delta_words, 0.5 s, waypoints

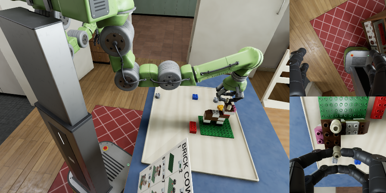R 403 564 653, 2 98 20, -99 -1 13, 10, tips 18 -14 130, 18 12 130, -18 5 129, -18 -5 129. L -310 583 1279, 0 100 0, 81 0 -58, 126, tips 18 74 147, 18 -74 147, -18 -74 147, -18 74 147. Base. Camera 1580, 1 65 76, 100 -1 0

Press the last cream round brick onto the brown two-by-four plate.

R right 0 tipaway 0 open 11t500493500i500507500m500509501r500491501 L right 1 B500500500
